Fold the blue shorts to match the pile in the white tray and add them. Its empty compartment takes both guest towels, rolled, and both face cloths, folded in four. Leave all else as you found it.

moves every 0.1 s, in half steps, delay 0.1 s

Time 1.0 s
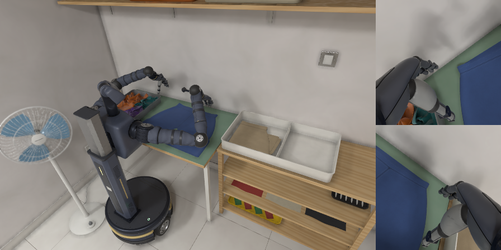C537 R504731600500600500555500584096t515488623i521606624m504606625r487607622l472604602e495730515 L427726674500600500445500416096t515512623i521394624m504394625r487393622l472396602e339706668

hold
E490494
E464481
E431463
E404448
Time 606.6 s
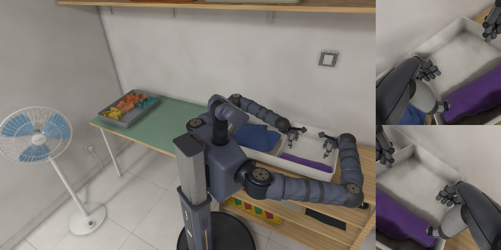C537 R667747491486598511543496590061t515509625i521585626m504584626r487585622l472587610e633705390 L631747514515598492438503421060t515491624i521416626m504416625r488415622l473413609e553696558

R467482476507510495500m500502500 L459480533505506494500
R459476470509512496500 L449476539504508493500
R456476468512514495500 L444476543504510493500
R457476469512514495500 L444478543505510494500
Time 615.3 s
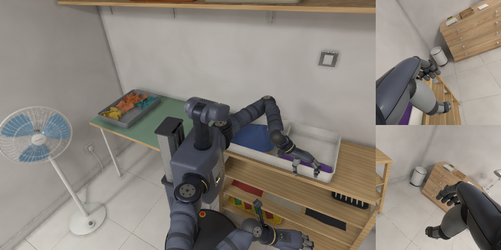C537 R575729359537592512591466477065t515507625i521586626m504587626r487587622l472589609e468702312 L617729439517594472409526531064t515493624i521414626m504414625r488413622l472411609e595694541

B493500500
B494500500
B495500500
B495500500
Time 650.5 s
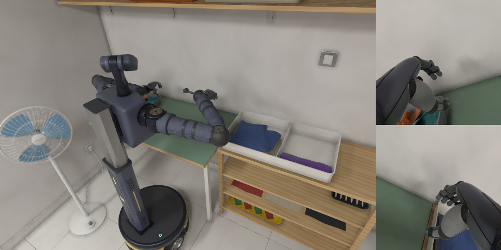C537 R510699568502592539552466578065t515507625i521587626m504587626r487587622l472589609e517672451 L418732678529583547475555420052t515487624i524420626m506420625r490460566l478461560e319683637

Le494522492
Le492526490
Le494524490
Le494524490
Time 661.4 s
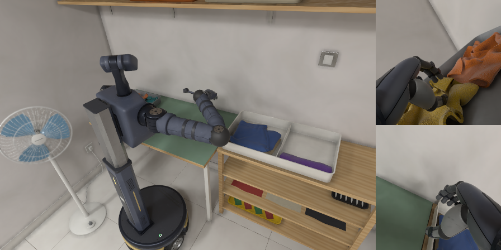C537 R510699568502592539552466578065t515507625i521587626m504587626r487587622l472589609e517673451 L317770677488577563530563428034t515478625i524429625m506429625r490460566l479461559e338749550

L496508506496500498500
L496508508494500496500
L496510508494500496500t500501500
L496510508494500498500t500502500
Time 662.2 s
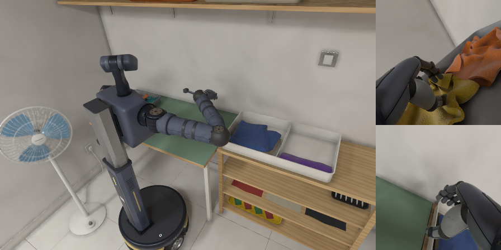C537 R510699568502592539552466578065t515507625i521587626m504587626r487587622l472589609e517673451 L316772680491581558532558425034t515478624i524429625m506429625r490460566l479461559e334748554

L492504510
L494504510
L494502510
L492502510
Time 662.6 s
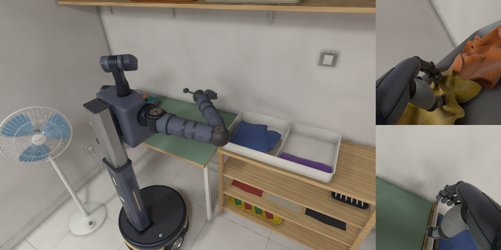C537 R510699568502592539552466578065t515507625i521587626m504587626r487587622l472589609e517673451 L314773682491581558532558425033t515477624i524429625m506429625r490460566l479461559e332748556

L492502510t499502500
L494500510
L494500510
L494502510
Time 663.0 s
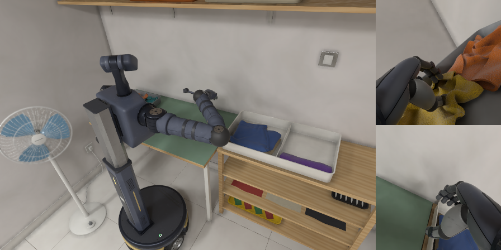C537 R510699568502592539552466578065t515507625i521587626m504587626r487587622l472589609e517673451 L313773684491581558532558425034t515478624i524429625m506429625r490460566l479461559e331748558

L496502508
Lt499501501
hold
hold
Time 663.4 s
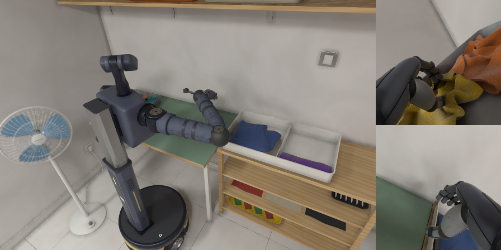C537 R510699568502592539552466578065t515507625i521587626m504587626r487587622l472589609e517673451 L312773685491581558532558425034t515478625i524429625m506429625r490460566l479461559e331748559

hold
L500500500
L500496500
L502492500t500502500
L502490500
L502488498
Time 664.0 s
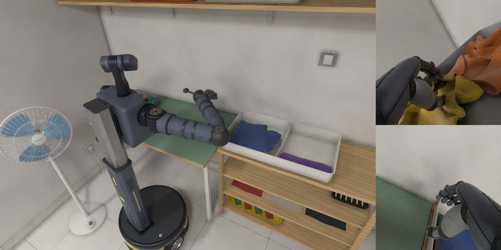C537 R510699568502592539552466578065t515507625i521587626m504587626r487587622l472589609e517673451 L313771685491581558532557425035t515479625i524429625m506429625r490460566l479461559e331748559

L504488500t500499500
L504490504
L504492506
L504494508
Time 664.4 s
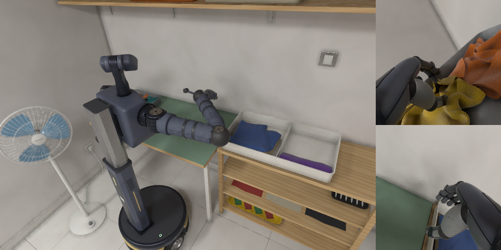C537 R510699568502592539552466578065t515507625i521587626m504587626r487587622l472589609e517673451 L313770685491581558532558425035t515478625i524429625m506429625r490460566l479461559e330747559

L506496510
L506496510
L506498510
L506498510498500500500
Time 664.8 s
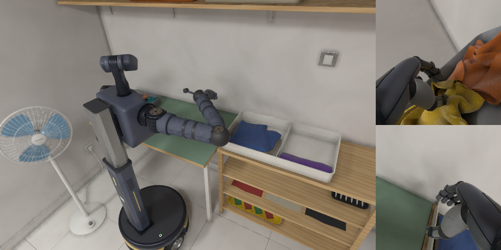C537 R510699568502592539552466578065t515507625i521587626m504587626r487587622l472589609e517673451 L314768687491581558532558425034t515478625i524429625m506429625r490460566l479461559e331748561

L506498510
L506498510
L504502510
L502504510
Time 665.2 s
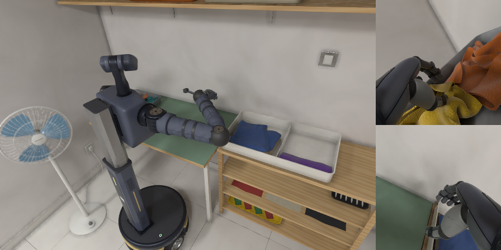C537 R510699568502592539552466578065t515507625i521587626m504587626r487587622l472589609e517673451 L316768689491581557532557424034t515478625i524429625m506429625r490460566l479461559e331748563

L502506510
L502506508
L500506506
L500504504
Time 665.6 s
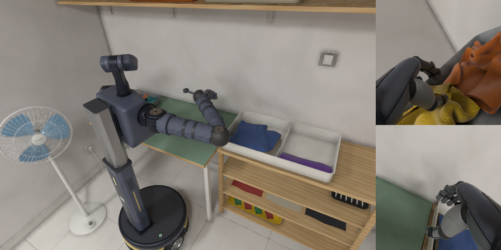C537 R510699568502592539552466578065t515507625i521587626m504587626r487587622l472589609e517673451 L316769691491581557532557424034t515478625i524429625m506429625r490460566l479461559e332749565

hold
hold
hold
L498500502
L496500504
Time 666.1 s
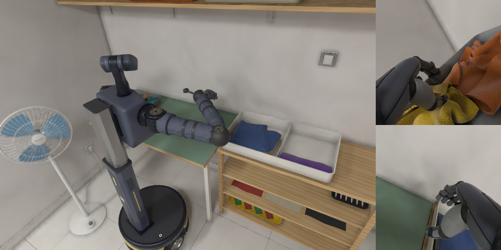C537 R510699568502592539552466578065t515507625i521587626m504587626r487587622l472589609e517673451 L316770692491581557532557424034t515478625i524429625m506429625r490460566l479461559e333749566

L494500506
L492502508
L492502510
L492500508
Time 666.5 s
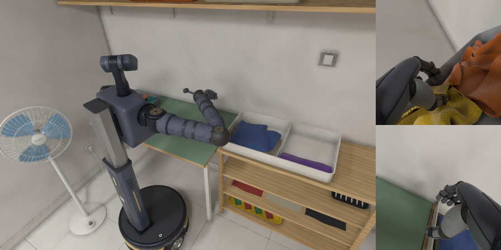C537 R510699568502592539552466578065t515507625i521587626m504587626r487587622l472589609e517673451 L315770693491581557532557424034t515478625i524429625m506429625r490460566l479461559e332749567

L492500508
L492502506
L496500506502500500500
L498500504
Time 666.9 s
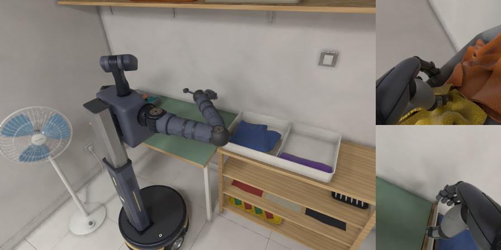C537 R510699568502592539552466578065t515507625i521587626m504587626r487587622l472589609e517673451 L313770695491581558532557424034t515478625i524429625m506429625r490460566l479461559e331748569

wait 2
L500500498t500496500i500502500m500503500
Lt500493500i500504500m500505500
L500502498i500504500m500505500
L502502498t500494500i500504500m500505500
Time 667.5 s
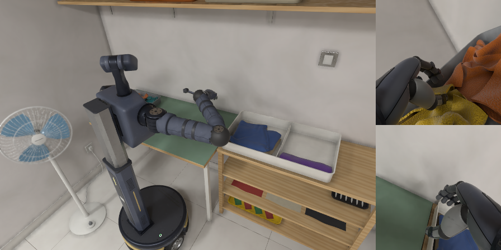C537 R510699568502592539552466578065t515507625i521587626m504587626r487587622l472589609e517673451 L313770695491581558532558425029t515475625i524431625m506431625r490460566l479461559e331748569

L502502496t500495500i500504500m500505500
Lt500494500i500504500m500505500
L500502498t500494500i500505500m500505500
L502502498498500502500t500494500i500505500m500505500
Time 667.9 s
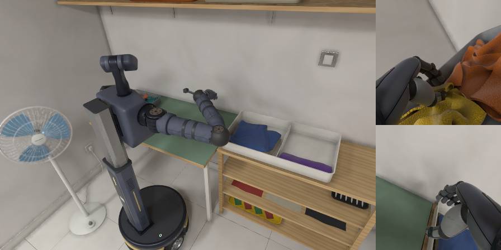C537 R510699568502592539552466578065t515507625i521587626m504587626r487587622l472589609e517673451 L314771695491581558532558425016t515468625i524436625m506438625r490460566l479461559e331748568

L502502498t500494500i500505500m500505500
L502502498500500500500t500494500i500505500m500505500
Lt500494500i500505500m500505500e496498496
L500500498t500493500i500505500m500506500
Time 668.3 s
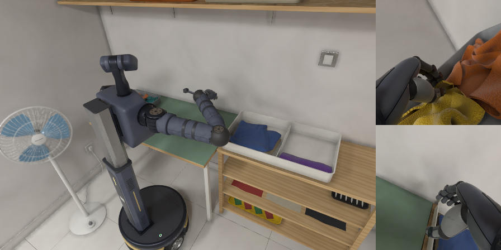C537 R510699568502592539552466578065t515507625i521587626m504587626r487587622l472589609e517673451 L314771694491581558531557424003t515461625i524442626m506444626r490460566l479461559e331748568

L500500498t500493499i500506500m500507499
Lt500497498i499508499m500508498
Li499509498m500509498
Lt500493498i499507498m499504498
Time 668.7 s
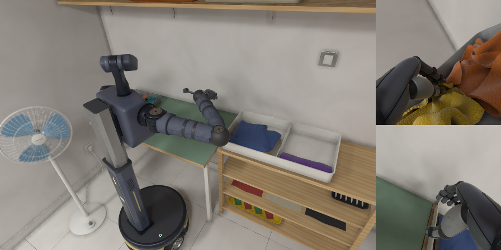C537 R510699568502592539552466578065t515507625i521587626m504587626r487587622l472589609e517673451 L314771694491581558531557424001t514463626i525446627m507447627r490460566l479461559e331748568

Lt501482496i498505498m499505497r500500499
Lt502476494i498506497m499507495r500500497l501500497
Lt503474492i497508496m499510494
Lr500500497
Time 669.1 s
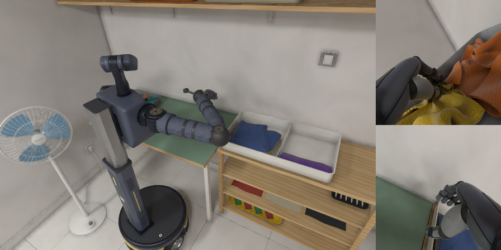C537 R510699568502592539552466578065t515507625i521587626m504587626r487587622l472589609e517673451 L314771694491581558531557424000t514460626i525446626m507446627r490460564l479461558e331748568

Lr500500497l501500497
hold
L500498500r500500497
L502484500r500500497l500500498
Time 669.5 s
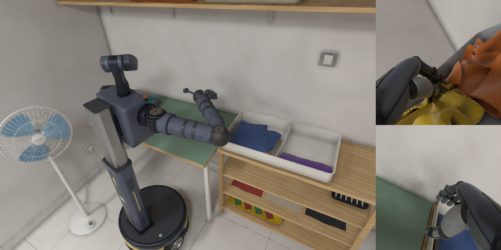C537 R510699568502592539552466578065t515507625i521587626m504587626r487587622l472589609e517673451 L314771694491581558531557424000t514459626i525445626m507446627r490460561l479461555e331748568

L504466498500502500500
L508448496500504500500r500499498l500499498
L510438494500506500500r500499498
L514434492500506500500
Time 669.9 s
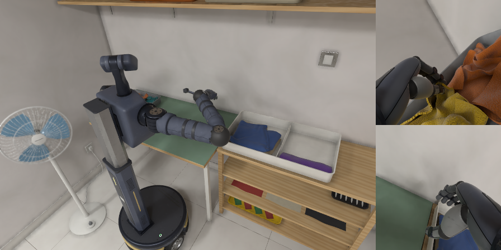C537 R510699568502592539552466578065t515507625i521587626m504587626r487587622l472589609e517673451 L315763693492581558530557424000t514459626i525445626m507446627r490459558l479460552e326746567

L516436494500506500500r499499499l500499499
L518440493500508500500
L522444493500510498500r499499499
L526446495500512498500r500499499l500499499
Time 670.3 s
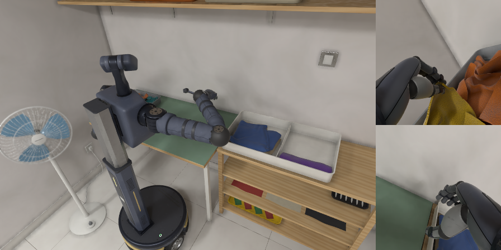C537 R510699568502592539552466578065t515507625i521587626m504587626r487587622l472589609e517673451 L319750692495581558526557422000t514459626i525445626m507446627r490459557l479459551e319742567

L530446499500512500500r500498499
L536446501500512500500e466476515
L540448503500512500500
L544452505500514500500
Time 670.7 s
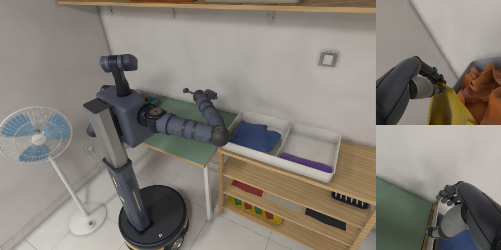C537 R510699568502592539552466578065t515507625i521587626m504587626r487587622l472589609e517673451 L325739691500581558520557421000t514459626i525445626m507446627r490457556l478458550e314738568

L548452507500514500500
L552454508500512500500
L556456510500512500500
L560458510500514500500
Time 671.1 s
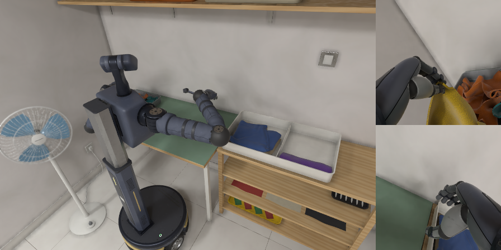C537 R510699568502592539552466578065t515507625i521587626m504587626r487587622l472589609e517673451 L337728693506581558511557419000t514459626i525445626m507446627r490457556l478458550e310734577

L560460510500512498500
L550470509500510498500
L534480507500506500500
L518490503500504500500
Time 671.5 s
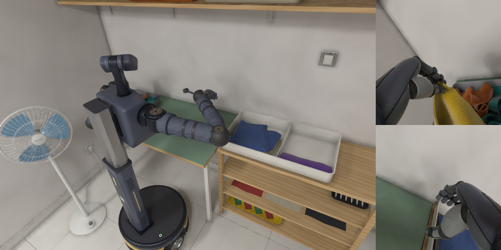C537 R510699568502592539552466578065t515507625i521587626m504587626r487587622l472589609e517673451 L349720695511581557505557418000t514459626i525445626m507446627r490457556l478458550e310733585

hold
hold
hold
hold
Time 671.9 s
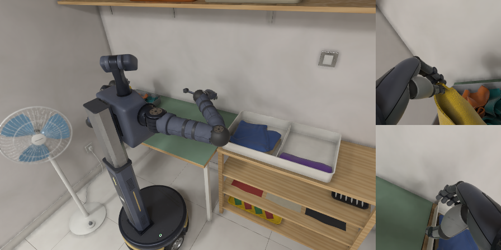C537 R510699568502592539552466578065t515507625i521587626m504587626r487587622l472589609e517673451 L351720695511581557504557418000t514459626i525445626m507446627r490457556l478458550e310732586

hold
hold
hold
hold
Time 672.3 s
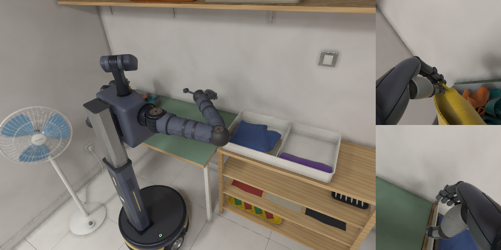C537 R510699568502592539552466578065t515507625i521587626m504587626r487587622l472589609e517673451 L350720695511581557504557418000t514459626i525445626m507446627r490457556l478458550e309732586

hold
hold
R504504496502502504500t500503500i500497500m500496500r500497500l500498500 L506480502500502500500
R510508492504502510500t500504500i500499500m500498500l500497500 L514460504500504502500e485478528
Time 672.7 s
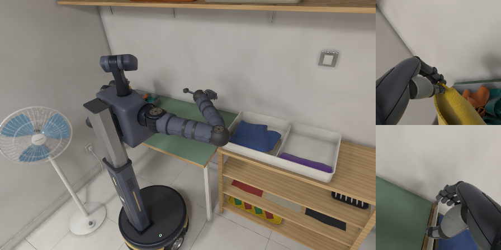C537 R510699568502592539552466578065t515507625i521587626m504587626r487587622l472589609e517673451 L350720695511581557504557418000t514459626i525445626m507446627r490457556l478458550e310732586

R516514490506504516500t501518498i499492499m500495499 L524438503500508502500e483468543
R520516489509506518500t500501500i500499500m500499500 L532428503500510500500e486464552
R520518489509506520500t500513498i500491499m500495499 L536426503500510500500e490460556
R518520491509506520500t499493500i500502500m500501500 L538430503500510500500e492460556
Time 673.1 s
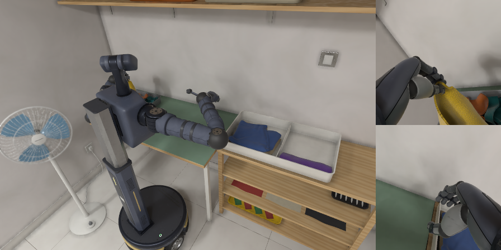C537 R513703566492589544559468574051t516516624i521582625m504582625r487584622l472586609e514673445 L356706696514581557499557418000t514459626i525445626m507446627r490457556l478458550e306724597

R516518494509506520500 L540436501500510500500e496460552
R514520496509506520500 L544446499500510500500e497462548
R510520498509506518500 L548454499500512500500
R508522500506508516500 L550462499500514500500
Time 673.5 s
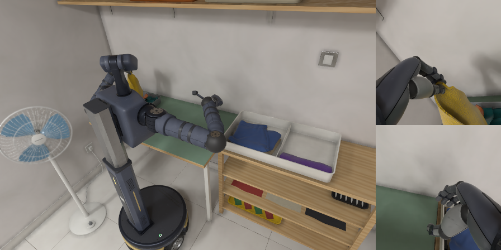C537 R516706565483585550566472570056t515512624i521583625m504583625r487584622l472586609e512674443 L364694696518581555493557418000t514459626i525445626m507446627r490457556l478458550e306718606

R508522502506510514500 L554466498502518500500
R506524502506510514500 L560466496502518502500
R506526504506510514500 L566468494500518502500
R506526504506510512500 L572468492500518500500
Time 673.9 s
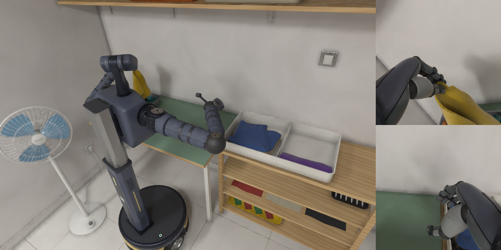C537 R517711565477580555573477564057t515511624i521583625m504583625r487584622l472586609e511675442 L376686695523581554483558420000t514459626i525445626m507446627r490457556l478458550e306709614

R508526506506510512500 L576470492500520500500e499436538
R508526506506510512500 L576472490502520500500e497426534
R508526506506512512500 L578476486502518500500e501418534
R506524506506512512500 L580478484500518502500
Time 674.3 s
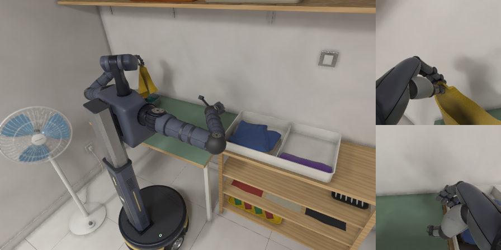C537 R519716567474575561580481557057t515511624i521583625m504583625r487584622l472586609e512676443 L393680693530581550472558423000t514459626i525445626m507446627r490457556l478458550e306695623

R508524508506510514500 L577480482500520502500
R508524508506510514500 L575482480500520500500
R508522506506510512500 L573488476500518500500
R506518506506510512500 L571490474502518500500
